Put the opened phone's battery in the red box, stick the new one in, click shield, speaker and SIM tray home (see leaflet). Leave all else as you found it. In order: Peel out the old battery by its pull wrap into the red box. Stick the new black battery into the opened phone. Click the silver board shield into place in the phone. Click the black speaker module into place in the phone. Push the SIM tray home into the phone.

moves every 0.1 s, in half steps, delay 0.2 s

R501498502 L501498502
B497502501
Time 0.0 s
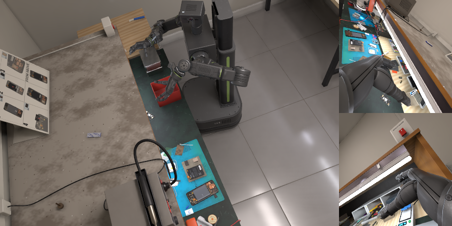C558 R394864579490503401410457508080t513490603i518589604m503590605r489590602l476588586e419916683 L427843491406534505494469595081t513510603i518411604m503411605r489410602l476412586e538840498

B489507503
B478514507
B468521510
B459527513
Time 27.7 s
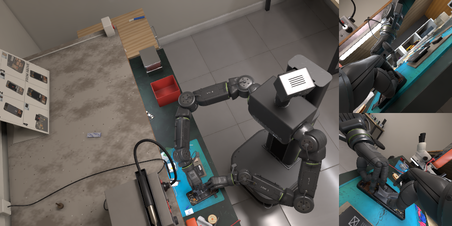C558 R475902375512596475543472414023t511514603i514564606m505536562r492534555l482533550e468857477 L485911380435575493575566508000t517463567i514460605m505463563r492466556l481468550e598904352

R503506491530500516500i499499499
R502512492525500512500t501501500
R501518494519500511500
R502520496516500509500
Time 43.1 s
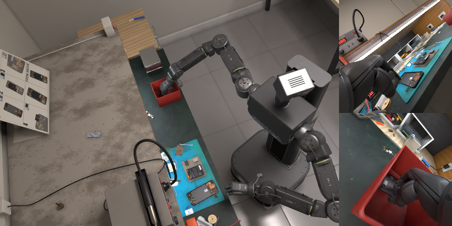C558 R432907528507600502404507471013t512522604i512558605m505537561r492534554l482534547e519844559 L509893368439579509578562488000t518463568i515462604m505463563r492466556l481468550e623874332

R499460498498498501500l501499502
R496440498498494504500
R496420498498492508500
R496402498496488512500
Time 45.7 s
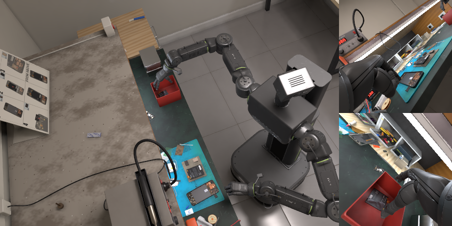C558 R431880525496600498409495459080t512492604i520585606m505585606r492534556l482533550e523844560 L509893368439579509578562488000t518463568i515462604m505463563r492466556l481468550e623873332

R529486406485460517500i500497500m500496500
R530488404485460517500t500500499m500495500l500500501
R531488402485460517500t500501499i501498500
R533488401487460516500t500502500i501500500m501500500e485520496
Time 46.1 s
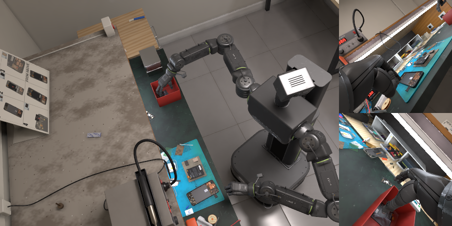C558 R434878511489599490419485443070t513498605i519580606m505581605r492534555l482533550e524845561 L509893368439579509578562488000t518463568i515462604m505463563r492466556l481468550e623873332

R534492399486458514500t500508501i500496500m500496500l500500499e478522493
R535500393488458510500t500502500i500500499m500499500e466518489
R538506386490458507500t500505500i500499500m500497499
R540512383493458504500t500512500i499495501m500494500r500500498l500501498
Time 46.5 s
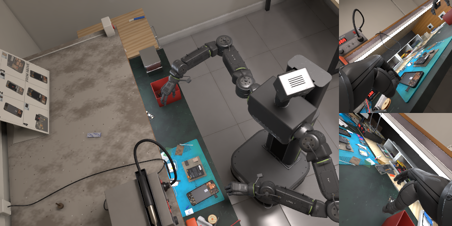C558 R439876494483596479437473427066t513500605i520579606m505579606r492534555l482533550e522848560 L509894368439579509578562488000t518463568i515462604m505463563r492466556l481468550e623874332

R540516380493458504500t500498500i499500500m500502500r500500501l500500501
R542518379494458502500i500501499m500503500r500500501
R542520379494458502500t500492499l500500501
R542520379494458502500
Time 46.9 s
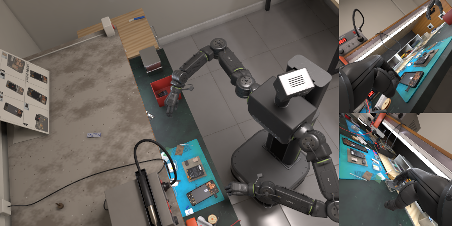C558 R445878474485595471458467415053t513508605i519575606m505574605r492534554l482533549e514849557 L509893368439579509578562488000t518463568i515462604m505463563r492466556l481468550e623873332

R542520379496458501500
R541520377498460501500
R541522377503462501500l501500500
R542528379511464502500
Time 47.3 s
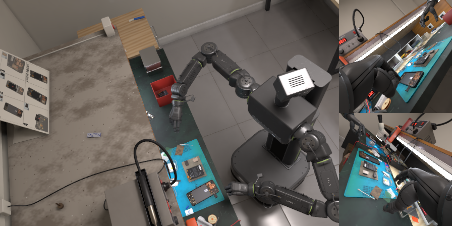C558 R452882452493594465480465409065t513501604i520578605m505578605r492534555l482533550e500848550 L509893368439579509578562488000t518463568i515462604m505463563r492466556l481468550e623873332

R542534379519466504500
R544538378525468505500e411486379 Le500502500
R544540378529470505500e418478365
R544538378530472506500
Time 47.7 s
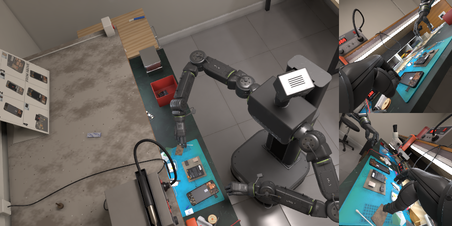C558 R459886431500595470502470405065t513501604i520578605m505578605r492534555l482533550e484847535 L509893368439579509578562488000t518463568i515462604m505463563r492466556l481468550e623873332

R541540381532472505500
R539540393528474506500
R534540410525478505500
R523534441517486503500
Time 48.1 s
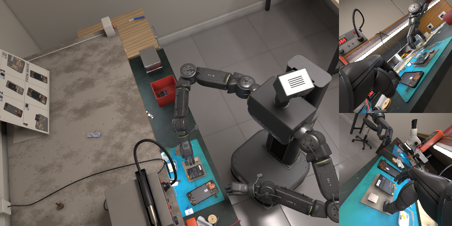C558 R466894410501599488520488403065t513501604i520578605m505578605r492534555l482533550e471844511 L509894368439579509578562488000t518463568i515462604m505463563r492466556l481468550e623874332

R514526467508492502500
R505516489
hold
hold
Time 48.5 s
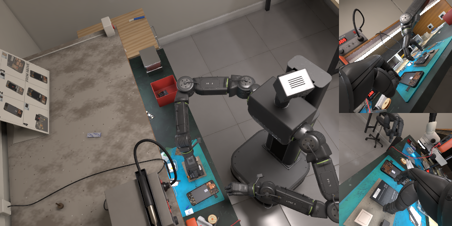C558 R470900398500600500530500405065t513501604i520578605m505578605r492534555l482533550e467844493 L509894368439579510578562488000t518463568i515462604m505463563r492466556l481468550e623874332

hold
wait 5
R497506502
R495516503500498500500
R494524502
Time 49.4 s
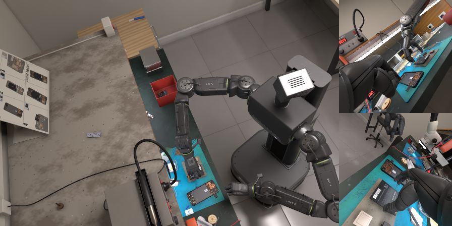C558 R470901398500600500530500405065t513501604i520578605m505578605r492534555l482533550e467845492 L509893368439579510578562488000t518463568i515462604m505463563r492466556l481468550e623874332

R495526503500496500500t500504500i500495500m500497500
R497522502t500509500i500493500m500491500
R499514503t500511500i500493500m500489500
R500506500t500505500i500493500m500495500
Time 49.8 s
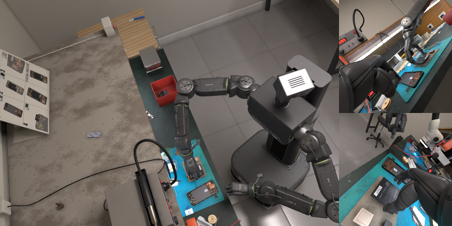C558 R469905398500600500531500405064t513501604i520577605m505578605r492534555l482533550e467847492 L509893368439579510578562488000t518463568i515462604m505463563r492466556l481468550e623874332

Rt500504500i500494500m500500501
R501502502i500498500m500499500
Rt500507500i500498501m500497500r500500498l500500499
Rt501512499i500496500m500494499l500500498
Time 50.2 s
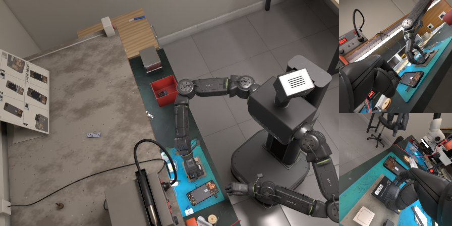C558 R469907398500600500532500405047t513510604i520568605m505570605r492534555l482533550e467848492 L509893368439579510578562488000t518463568i515462604m505463563r492466556l481468550e623874332

Rr500500497
Rl501500498
Rr500500498l501500498
Rr500500498
Rr500500498l500500498
hold
Rr500500498l500500498
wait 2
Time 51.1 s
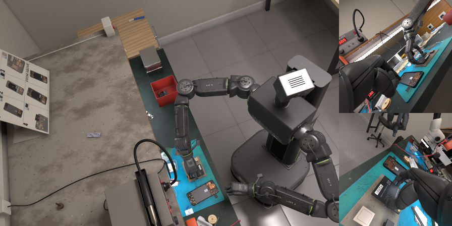C558 R469906398500600500532500405047t513510605i520568605m505570605r492534550l482533545e467848492 L509893368439579510578562488000t518463568i515462604m505463563r492466556l481468550e623874332

Rr500501498l500501499
R501500502
R502496499
R504490495
R507484478500498500500e501488473
R510478457500496500500r499501499l500501499
R515482432501492502500
